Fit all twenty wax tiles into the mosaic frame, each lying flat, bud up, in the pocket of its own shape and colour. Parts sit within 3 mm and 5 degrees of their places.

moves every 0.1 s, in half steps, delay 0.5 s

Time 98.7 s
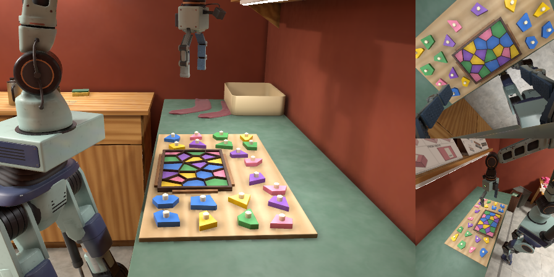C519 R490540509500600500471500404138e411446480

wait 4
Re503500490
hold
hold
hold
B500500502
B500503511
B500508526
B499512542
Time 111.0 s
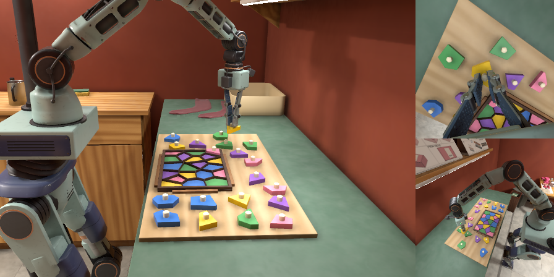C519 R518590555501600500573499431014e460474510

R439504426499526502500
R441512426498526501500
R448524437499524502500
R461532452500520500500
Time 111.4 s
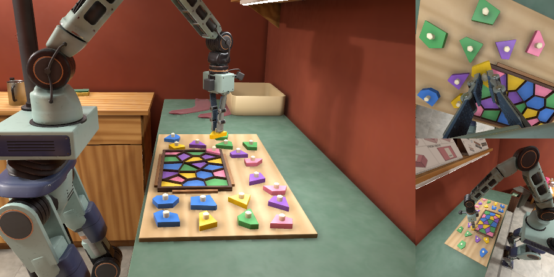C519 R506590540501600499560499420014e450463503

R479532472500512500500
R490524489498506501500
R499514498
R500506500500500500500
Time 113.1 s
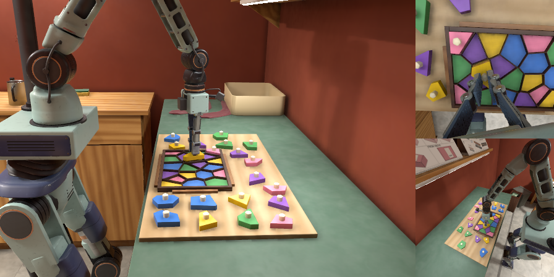C519 R490602521500600499536499407014e446460499

hold
hold
R500486500
R503470503
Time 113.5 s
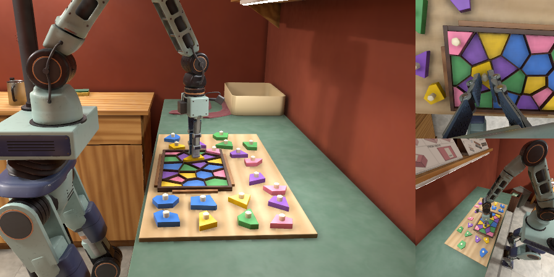C519 R490604521500600499536499407023e447460499

R517458523500494500500
R533458548500488500511
R547470566500484500500
R553486572500482500500
R555496575500482500500
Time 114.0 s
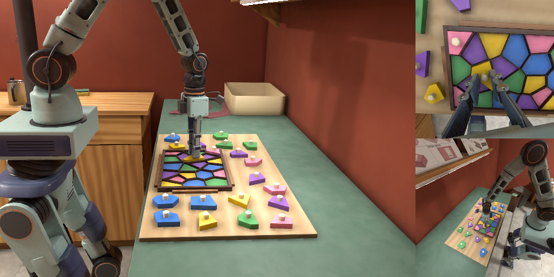C519 R490601521500600499536499407023e445459499

R555500575500482500500
R555504575500482500500
R553506574502482501500
R547512564502484499500
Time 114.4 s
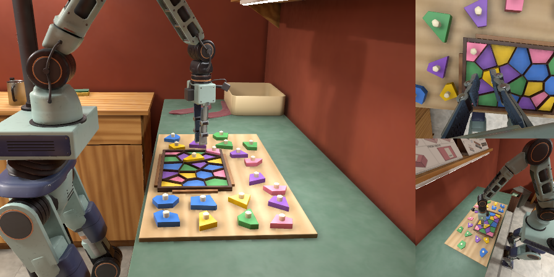C519 R498594532500600499545499411033e447461502

R538516551501488498500
R524518533501490498500
R514516518
R504510507502498499500
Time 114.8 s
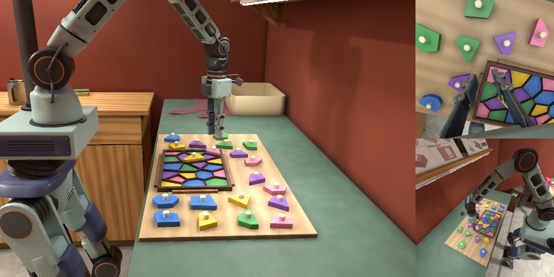C519 R510594548499600499557499418034e457471510

R501502502
hold
hold
R500518500
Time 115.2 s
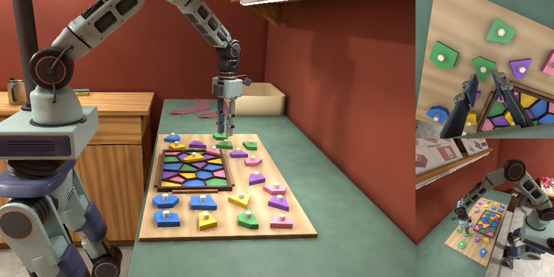C519 R518598558499600499564500423034e462477514

R500534500
R501534498
R500522500500500500475
R500510500
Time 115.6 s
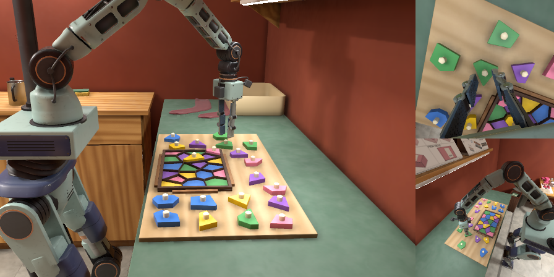C519 R518598559500600500565500424034e462478514

R500504500
hold
hold
hold
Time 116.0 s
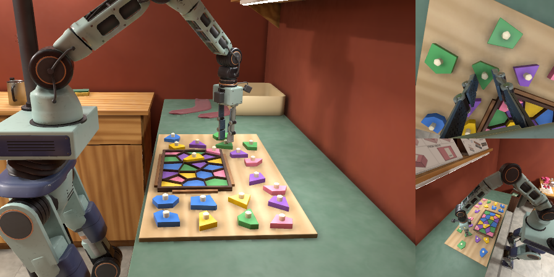C519 R518604559500600500564500424034e464481515

R500486500
R499466498500502500500
R490446483500522500500
R479436463500544500500
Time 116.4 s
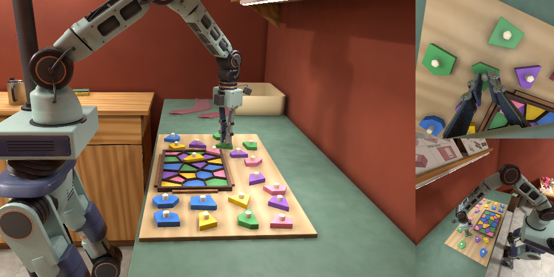C519 R518605559500600500565500424013e464481515

R466444441500556500500
R459462427498560501500
R455482420499560502500
R452494415499562502500
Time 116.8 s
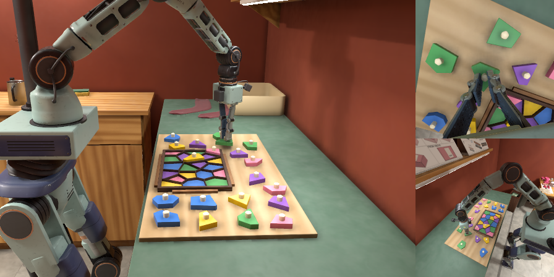C519 R517599557500600500559500419013e461476514

R452500415499562502500
R454500415498562501500
R454500415498562501500
R454500417499562502500
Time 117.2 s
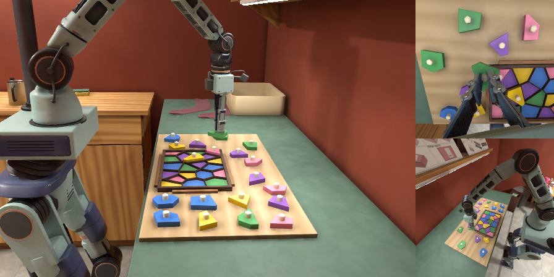C519 R507590540501600500513500401013e450464508

R454506417499562502500
R454512417500560500500
R462522432498552499500
R471530447498544501500
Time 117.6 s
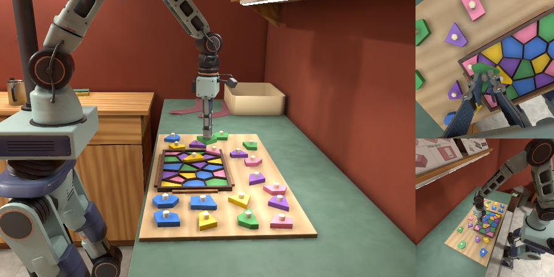C519 R498590524501600500472500404013e440457503

R483532471498530501500
R495526488500516500500
R499514498
hold
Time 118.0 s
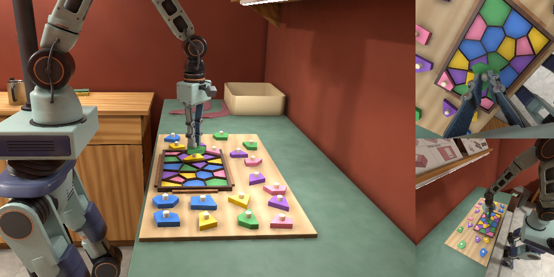C519 R488592507501600500433501426013e434453499

hold
hold
R501512502
R501522502
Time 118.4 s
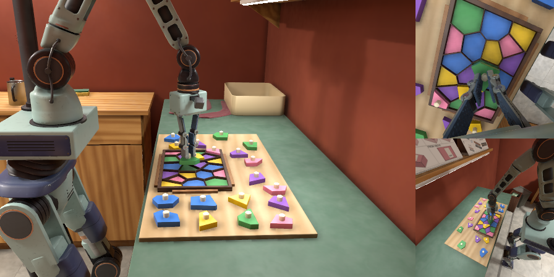C519 R486598503500600500422500437013e437455499

R499524502
R498520499
R500516500
R500510500500500500510
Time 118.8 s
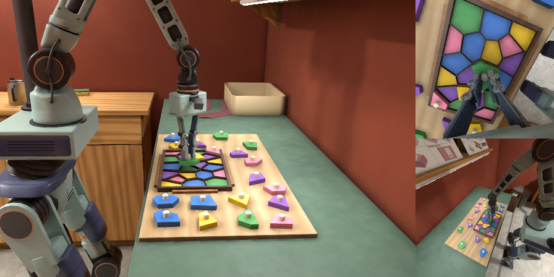C519 R486599503500600500423500437013e438455499

R500504500500500500509
R500502500
hold
hold
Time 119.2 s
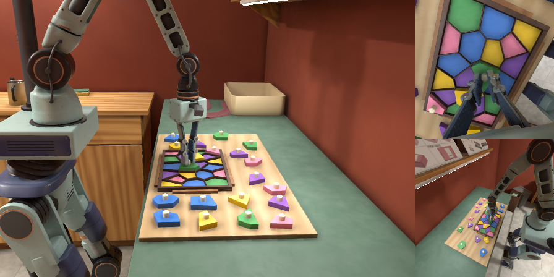C519 R486603503500600500423500437013e442457500

hold
R500482500
R504464493
R517454465
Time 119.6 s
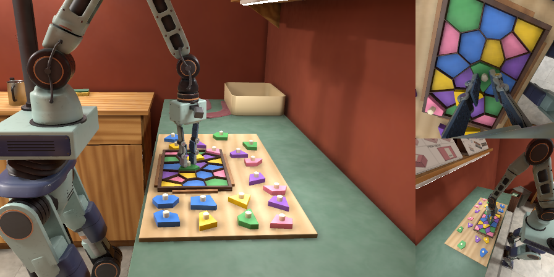C519 R486604503500600500423500437023e442458500

R536458433500500500511
R550472412e508502455
R552488404
R553498402
R553500402
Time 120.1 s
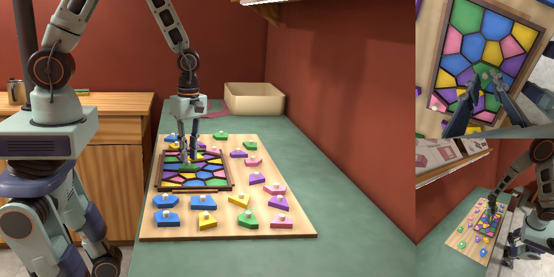C519 R487598500500600500423500437023e438455498

R553500402498502499500
R553500402
R553500402
R553500402
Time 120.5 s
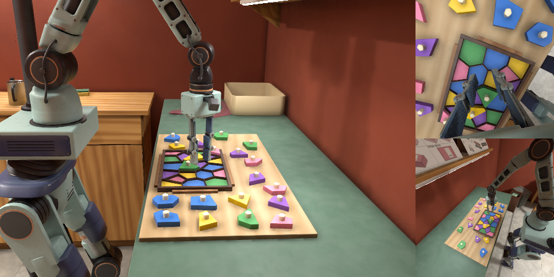C519 R498594480500600500423500437034e442457488

R553502402
R552504404
R545510415
R537514429
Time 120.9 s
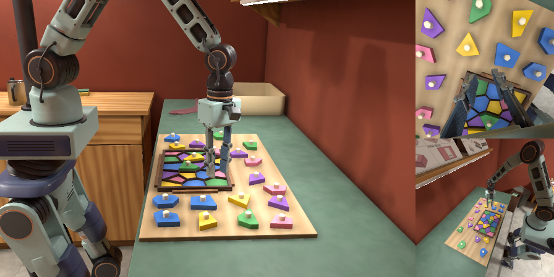C519 R510593458500600500422500437034e450463479

R524518455
R514518477
R506512491
hold
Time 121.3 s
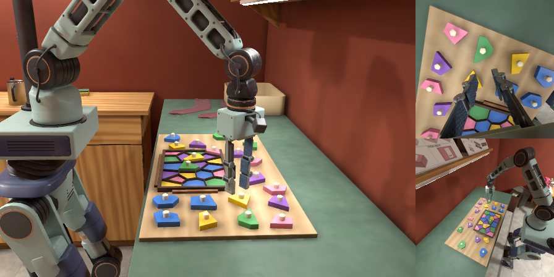C519 R521594438499600500422499437034e458472469

hold
hold
R499518502
R499534502
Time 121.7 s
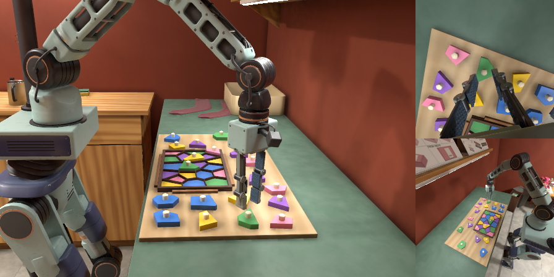C519 R525598431500600500422499437034e461477465

R499534502
R502522501500502500475
R500512500
hold
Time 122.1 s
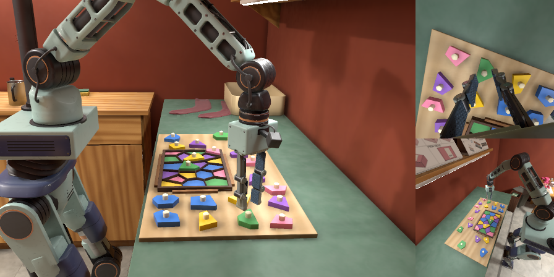C519 R524599431500600499422500437034e461478465

hold
R500500500
hold
hold
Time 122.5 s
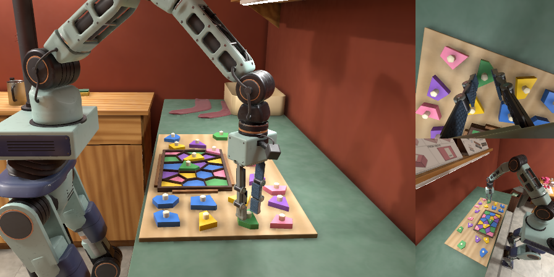C519 R525605431500600499422499438025e464481464

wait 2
R499482502
R498462506500496500500
R491440527500484500500
R482432551500470500500
R476444576500462500500
R469468593501462502500
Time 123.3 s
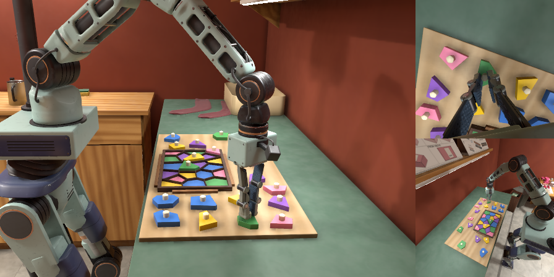C519 R525604431500600499422499438014e463480464

R468488599501462502500
R467498603499460502500
R466500605500460500500
R466500605502460501500
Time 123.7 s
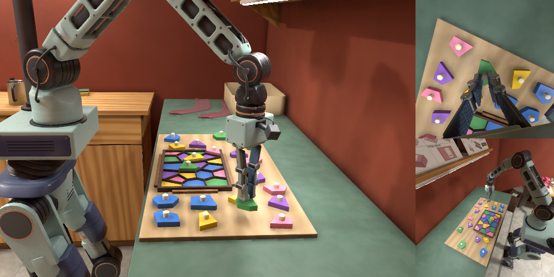C519 R521591442501600499435500424014e455469470

R466500605501460502500
R467500603499462502500
R467500603500460500500
R466500605502460501500
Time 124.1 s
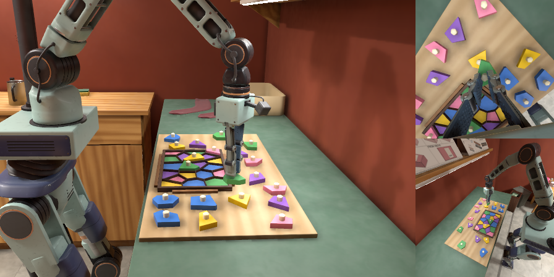C519 R515589461500600499457499410014e449462479

R467500603502462501500
R467502603501462502500
R467500601499460502500
R467500603500460500500e494498523
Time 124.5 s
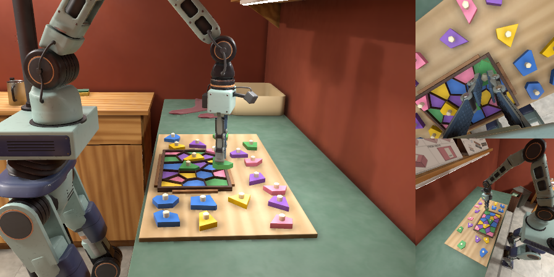C519 R508589484500600499486499401014e444458486

R464504604502460501500e498500524
R468512599502462501500e506506531
R471524587502466501500
R478532567502472501500
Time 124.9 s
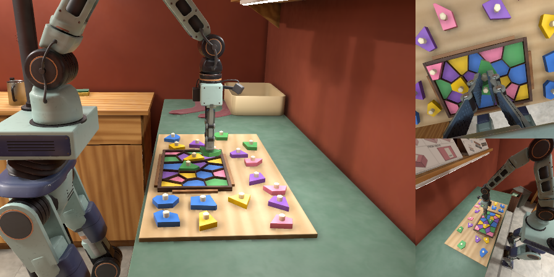C519 R500590507500600499516499401014e441456493

R488532538502480501500
R496526515500490500500
R499516504500496500500
hold
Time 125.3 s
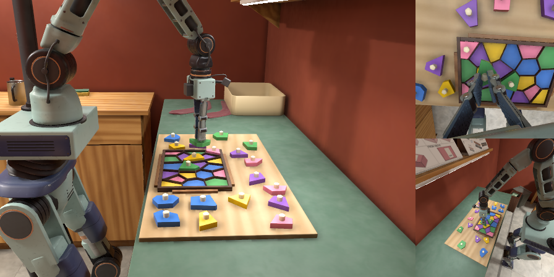C519 R493592531500600499547499412014e442458500

hold
hold
hold
R501510498
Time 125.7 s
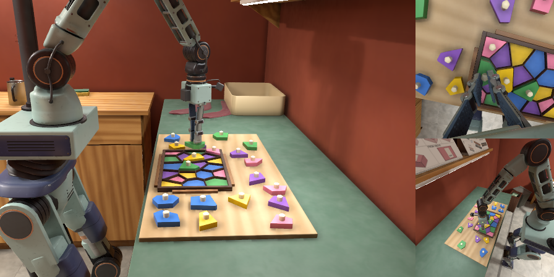C519 R491598536500600499555499417014e446460503

R501520498
R500524500
R500520500
R498514499
R500508500500500500510
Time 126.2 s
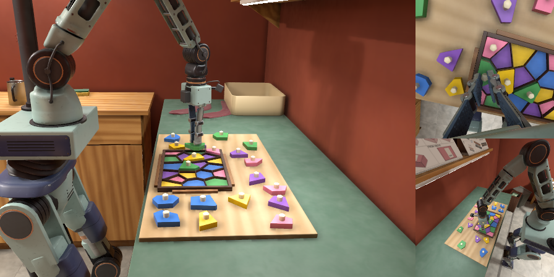C519 R491599536500600499555499417014e447461503

R500504500500500500509
hold
hold
hold
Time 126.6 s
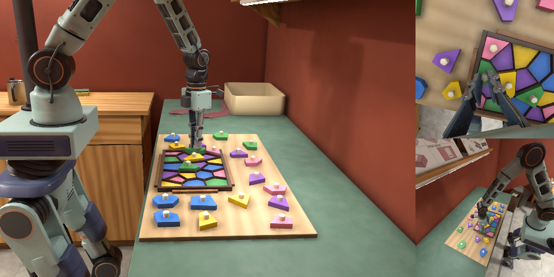C519 R491603536500600499555499417014e449463505

hold
R500482500
R502464507
R516458533500498500500
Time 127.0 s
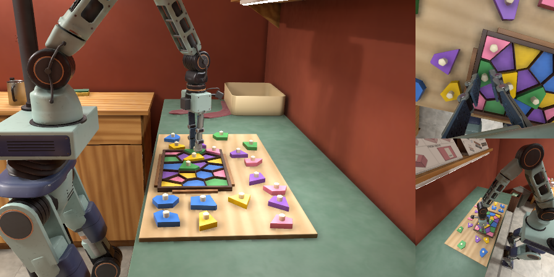C519 R491604536500600499555499417023e450463505

R531460564500496500511
R540474585500494500500
R544488592500492500500
R545498595500492500500
R547500597502494501500
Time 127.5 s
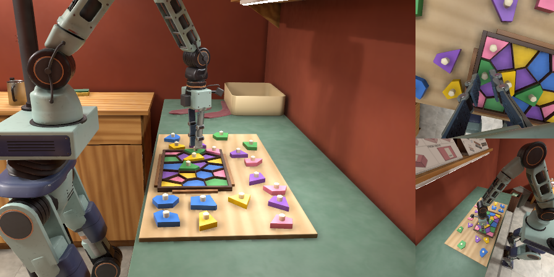C519 R492598538500600499556499417023e447461504

R545502595502494501500
R544506592501492498500
R540512583501494498500
R532516568502496499500
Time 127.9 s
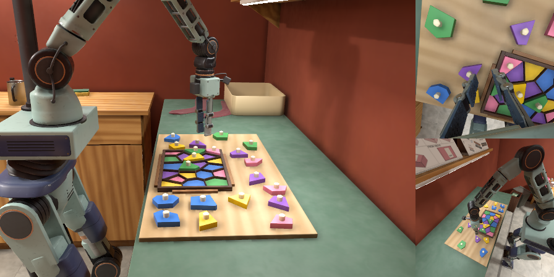C519 R500594555500600499560499420034e452468513

R522518543502496499500
R513518522
R506510508
hold
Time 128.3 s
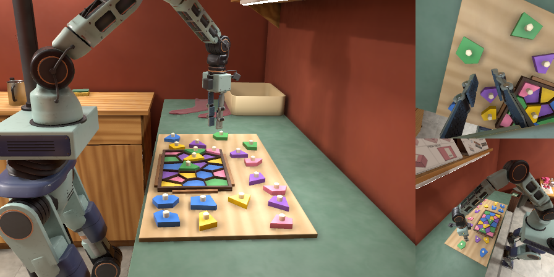C519 R511595578499600499564499423034e460480524

R500500500
hold
R500502500
R501516498
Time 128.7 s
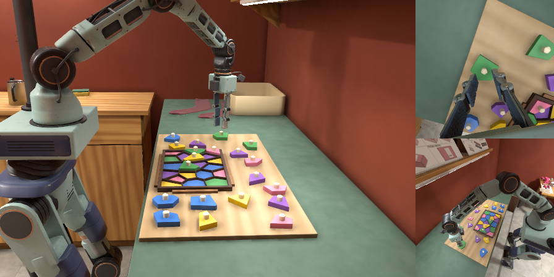C519 R514599584499600499565500424034e462486529

R501530498
R500532500
R500522500500500500475
R500512500
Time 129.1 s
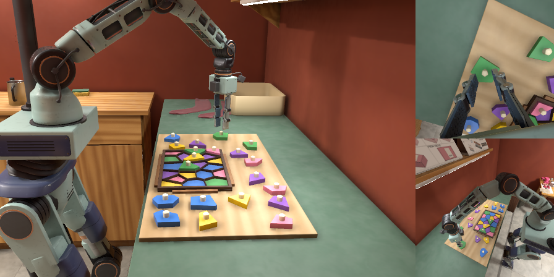C519 R515599584500600500565500424034e462486529

R500506500
hold
hold
hold
